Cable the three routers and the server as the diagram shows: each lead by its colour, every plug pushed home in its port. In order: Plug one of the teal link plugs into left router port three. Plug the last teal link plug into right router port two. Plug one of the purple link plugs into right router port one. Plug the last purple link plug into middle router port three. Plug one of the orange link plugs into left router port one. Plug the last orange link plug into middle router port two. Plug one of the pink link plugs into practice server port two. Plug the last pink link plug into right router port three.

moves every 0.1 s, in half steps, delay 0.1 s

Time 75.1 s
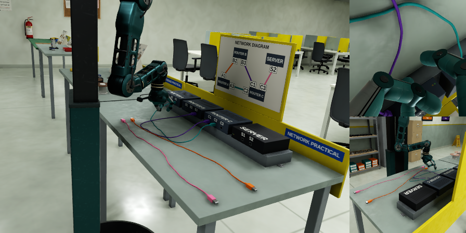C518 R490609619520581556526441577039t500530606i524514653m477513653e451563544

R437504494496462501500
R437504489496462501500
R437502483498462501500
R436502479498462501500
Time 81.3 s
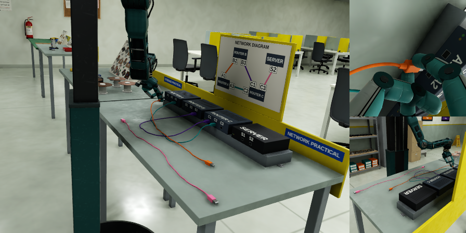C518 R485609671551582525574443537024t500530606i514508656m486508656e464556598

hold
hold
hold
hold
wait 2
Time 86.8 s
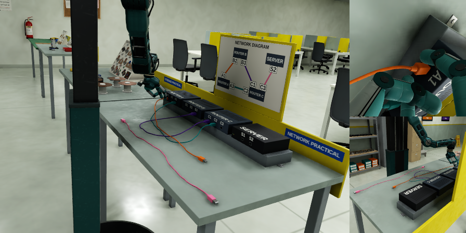C518 R488610681552581527572442538038t500530606i524514656m478513655e465551607

Ri500500498m499501499
Ri498499497m499501499
Ri492495498m508495499
R500500500i494496501m506496501
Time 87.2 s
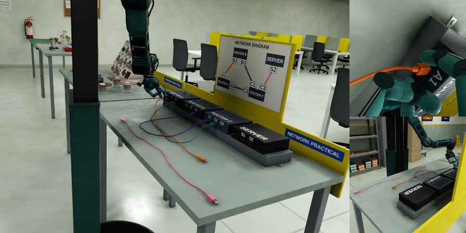C518 R487610681551581527572442538038t500529606i523514653m477513653e465552606

Ri494496501m506496501
Ri494496501m507496500
Ri492495499m508495499
Ri492495498
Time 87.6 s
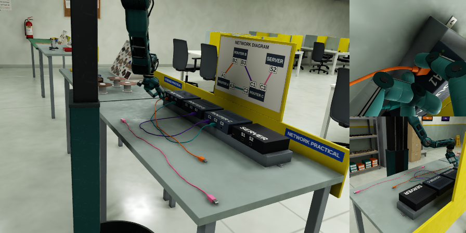C518 R487610681551581527572442538026t500530606i516509654m486508654e465552606

hold
Rm505497498
Rm506496498
Rm507496497
Rm507496497
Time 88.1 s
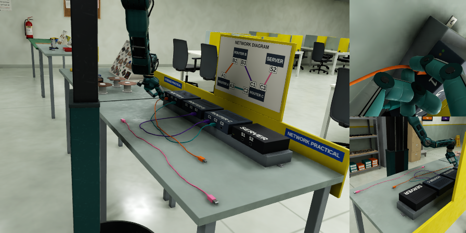C518 R487610681551581527572442538017t500529606i510506653m491505653e465552606

Rt500499497i498499499
Ri496498499m504497496
Ri495497499m502499497
R503500501t500500499i494496498m500500498
R507500502i493496497m499501499
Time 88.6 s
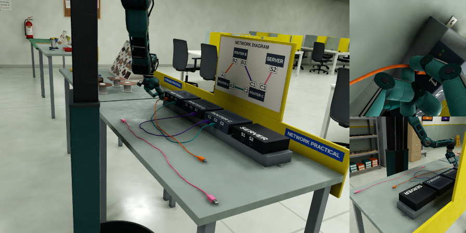C518 R487610681551581527572442538015t500528603i510506653m493504651e465552606

R510500505t500500501i493496496m498501501
R515500508
R518500509t500500502i501500500m499501503
R520500510t500501502i502501499m500500502
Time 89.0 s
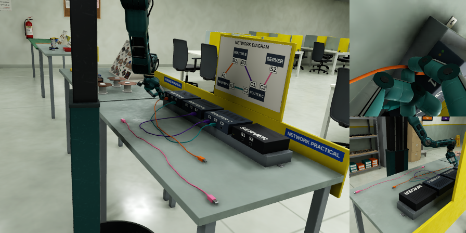C518 R488610681551582527572442538015t500529604i508505653m492504650e465551607

Rt500501501m501499502
Rt500500498m499501503
R515500512t500499497i498499498m496502503
Ri495497498m492505505
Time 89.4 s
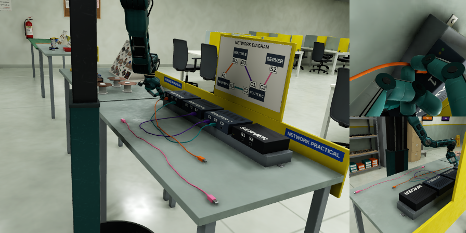C518 R489610681551582527572442538015t500529604i512507653m496502650e466551607

R510500511
R502500506
R491502497t500500501i498499501m498501500
R491502497i497498501m499501499
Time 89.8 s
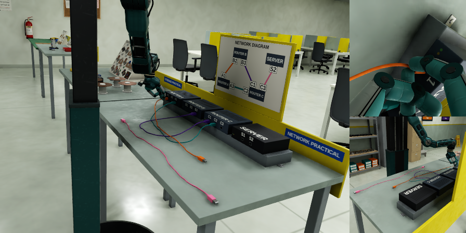C518 R489609682551581527572442538017t500528603i509505652m490506654e465551607

Rt500501502m500500498
Rt500501502m503499497
Rm504498497
Rt500499498i506504500m494504499
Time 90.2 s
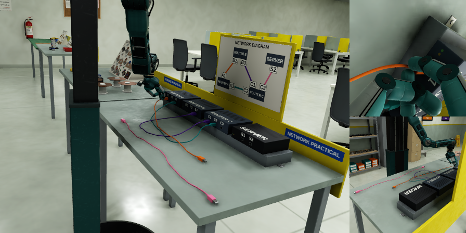C518 R488610681551581527572442538017t500529605i508505654m490506652e465551606

Rm494504500
Ri506504500m494504499
Ri506504499m491505501
Ri506504499m491505502
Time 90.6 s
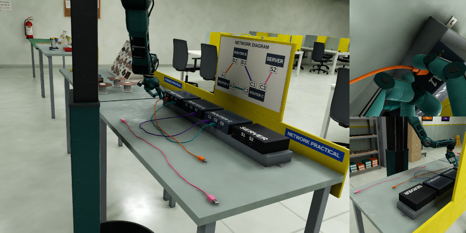C518 R488610681551581527572442538025t500528603i514508653m485509650e465551606

Rt500501501i507504499
Ri507504500
Rt500501502
Rt500500502
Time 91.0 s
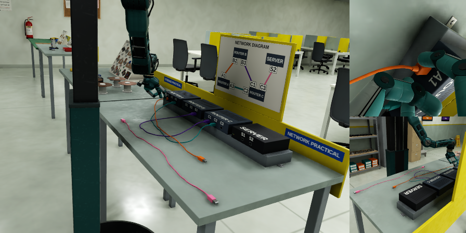C518 R487610681551581527572442538037t500529604i522513652m477513652e465551606

Rt500500502
hold
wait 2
R492486482499508498500
R485474461501516497500
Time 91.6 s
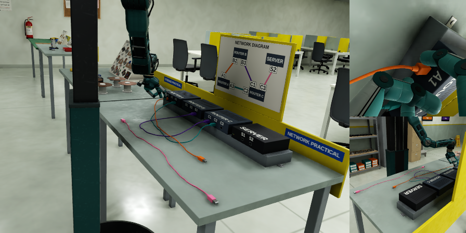C518 R487610681552581527572442538039t500529606i524514653m477513652e465551606

R495472434503524497500
R515480411501528497500
R531490397501532496500
R541498396499532496500
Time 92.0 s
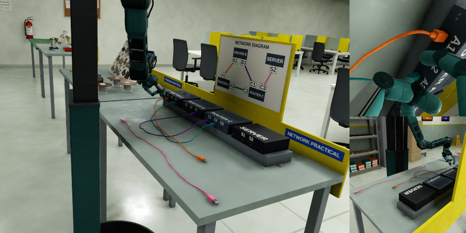C518 R488604666557580519576440524039t500529606i524514653m477514653e463557596

R546504396499532498500
R546506398499530498500
R546508398499530498500
R546508398499528498500
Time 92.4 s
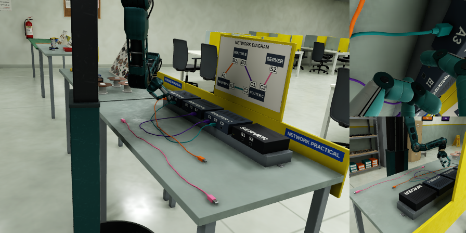C518 R497605645561579506579439507039t500529606i524514653m477514653e464562581

R546508398499528498500
R546508398499528498500
R544508399499528498500
R544508397497526499500
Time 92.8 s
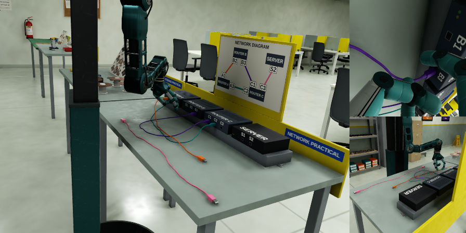C518 R507607623561579494579439491039t500529606i524514653m477514653e463565567

R542508398498526501500
R541506396500526500500
R539506394499526498500
R539506394499526498500
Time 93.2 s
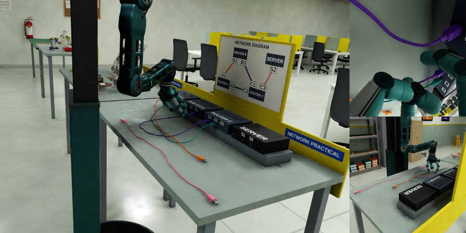C518 R516608601558580483576439477039t500529606i524514653m477514653e458565556

R536504393499526498500
R532504394497524499500
R527504392497524499500
R525504391497524499500
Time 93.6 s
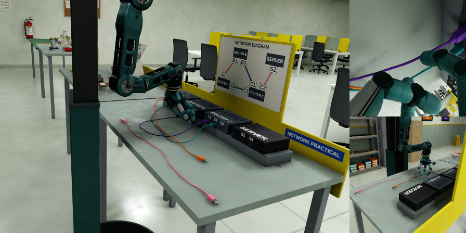C518 R523609579554579473571439464039t500529606i524514653m477514653e450564553

R520502390499524498500
R518502389499524498500
R513504388497522499500
R509506387496522499500
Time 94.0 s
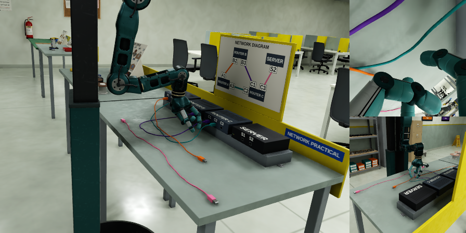C518 R527610556549579464563439452039t500529606i524514653m477514653e445564557

R505506389495522497500
R504508391497524497500
R501510401495522497500
R501512415494520496500
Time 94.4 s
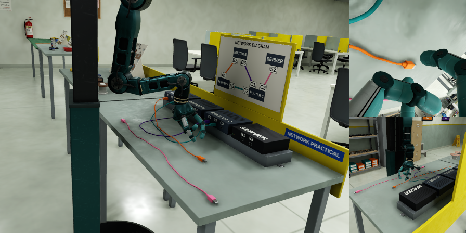C518 R527611533544578456554438443039t500529606i524514653m477514653e447564563

R499516441492518496500
R501516466492514496500
R502510487495508497500
R501502496
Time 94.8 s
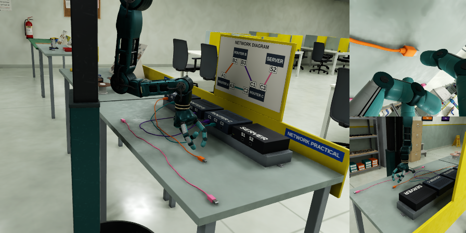C518 R527614522540575448546434441039t500529606i524514653m477514653e450564564

hold
hold
R508512493
R516524484500502500500
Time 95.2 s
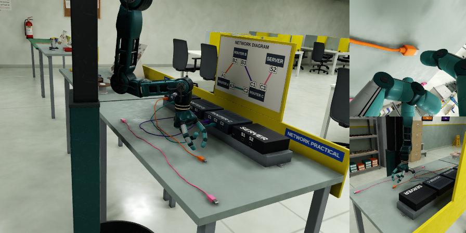C518 R527614521540575447545433441039t500529606i524514653m477514653e450564564

R519534481
R516536484
R509532491
R503522497
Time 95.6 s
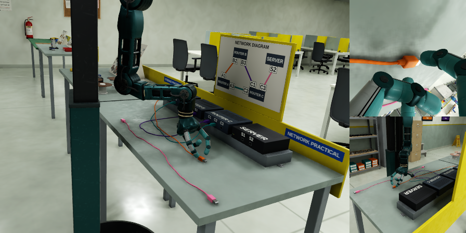C518 R531621518540575447545433440039t500529606i524514653m477514653e454565563

R500512500
hold
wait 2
Ri494496501m506496501
hold
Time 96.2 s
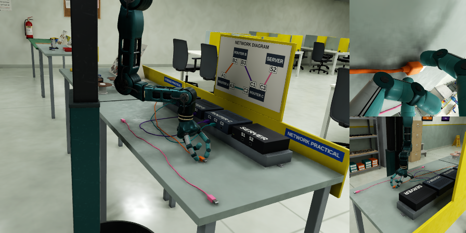C518 R531624518540575447545433440039t500529606i524514653m477514653e455565563

Ri494496501m506496501
Ri494496501m506496501
Ri493496500m507496500
Ri494496500m506496500
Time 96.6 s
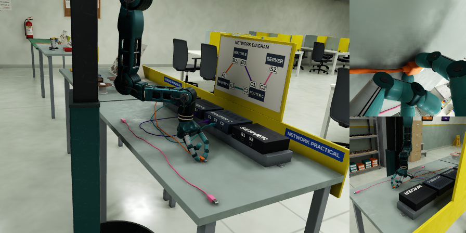C518 R531623518540575447545433440029t500529606i517510654m483510654e455565563

Ri493496500m507496500
Ri492496499m508495499
Ri492495498m508495498
Ri492495497
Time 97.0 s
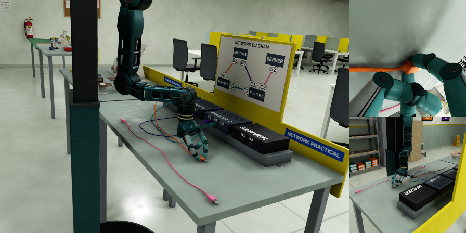C518 R531623518540574446544433441024t500529606i514508656m486508656e454565563

hold
hold
R501490510503492501500
R500474525503484501500
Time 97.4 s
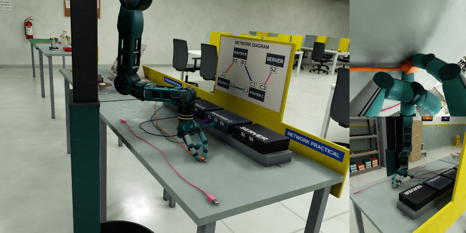C518 R531623518540574446545433441024t500529606i513508656m486508657e454565563

R502464550503474501500
R502466575503468501500
R504468594503466501500
R502474602501464504500
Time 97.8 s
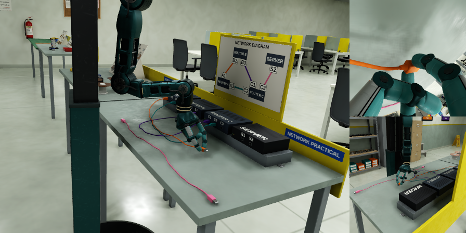C518 R531616530549576456556435449024t500529606i513508656m486508657e450564563

R501478603501462504500
R499480604503462503500
R496480602503462501500
R494480603503462501500
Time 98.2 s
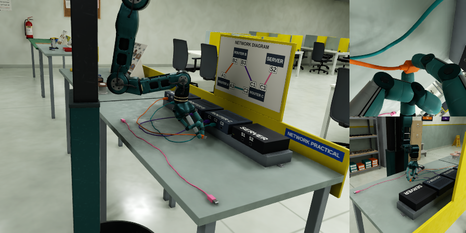C518 R531611552557577471569436465024t500529606i513508656m486508657e446564560

R489480601503462501500
R486482597503462501500
R481484595500462500500
R478486592500462500500
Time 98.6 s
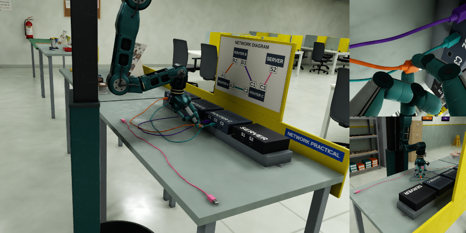C518 R529607573562578487576437484024t500529606i513508656m486508657e446564555

R473488589501460497500
R470488586501460497500
R465488585501462497500
R465488583503462497500
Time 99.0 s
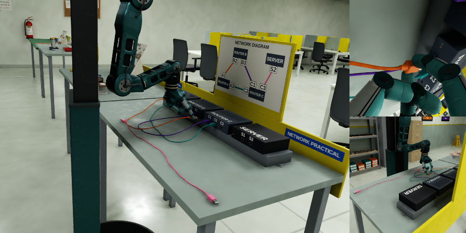C518 R523605591564576504576436506024t500529606i513508656m486508657e448564551

R463492580503462497500
R466496575501464497500
R473500566501466497500
R483502556502470499500
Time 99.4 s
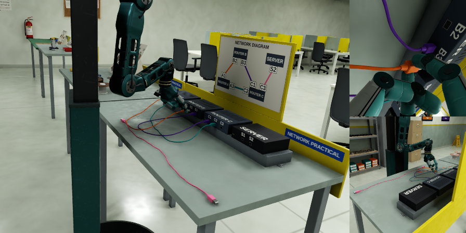C518 R516603608563575521571434524024t500529606i513508656m486508657e452564549

R493508542502478499500
R501510529502484499500
R503508514
hold
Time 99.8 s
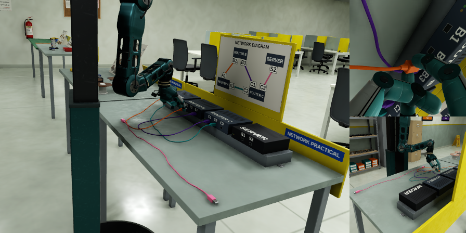C518 R514605616560574531566433534024t500529606i513508656m486508657e454564551

R500500500
hold
hold
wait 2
R505512515497502503500
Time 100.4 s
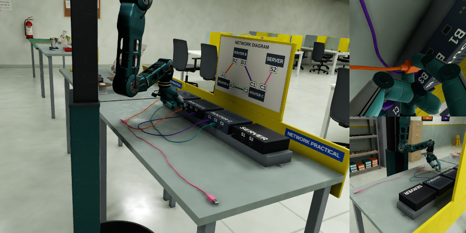C518 R514605616559574531566433534024t500529606i513508656m486508657e454564552

R509524528496504506500
R517522532497504505500
R521512525
R520504516
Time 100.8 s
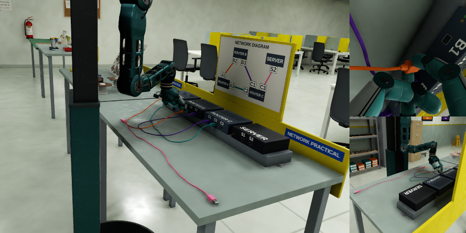C518 R517608621558576529568435533024t500529606i513508656m486508657e458565556

R518502511501500502500
R517500507
R517500507
R518500509
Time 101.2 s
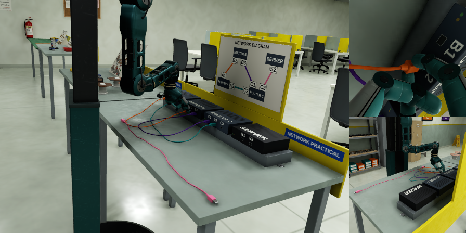C518 R520609624557577529569436533024t500529606i513508656m486508657e461565560

R518500511
R521500512
R523500511
R520500510
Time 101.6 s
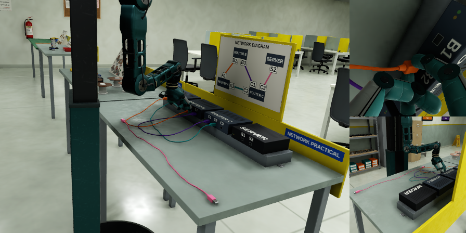C518 R523609625557577529569436533023t500529606i513507656m486508657e463565563

R513502506
hold
hold
hold
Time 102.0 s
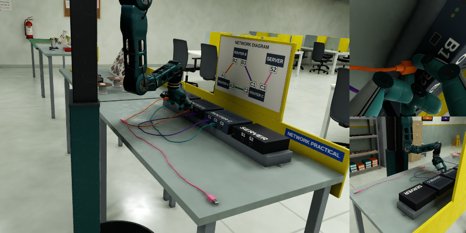C518 R524609626557577529569436533023t500529606i513507656m486508657e464565564

R511500507
R513500506
hold
R513500508
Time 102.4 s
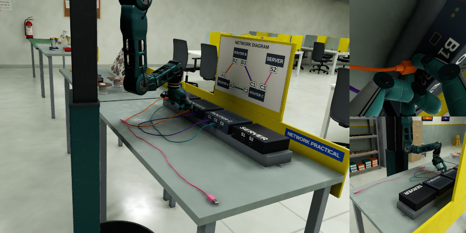C518 R524609626557577528569436534023t500529606i513507656m486508657e464565564

hold
hold
R505500503
R498500501
R497500499
